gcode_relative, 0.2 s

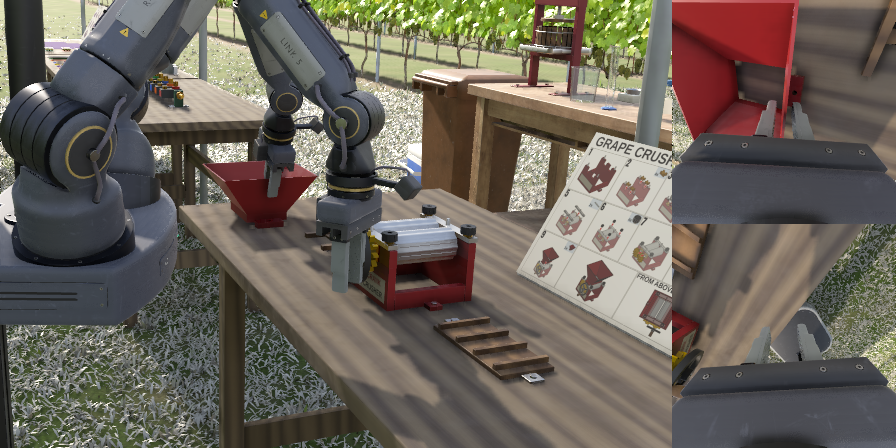R 436 -167 122, 0 0 -100, -51 -86 0, 36. L 329 506 88, -11 32 -94, 30 -89 -34, 21. Base. Camera 324 -1292 519, 8 96 -27, 100 -7 4

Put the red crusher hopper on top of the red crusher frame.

T2 G91 G1 X0.0 Y0.0 Z0.0 A0.0 B0.0 C0.0 S0.0
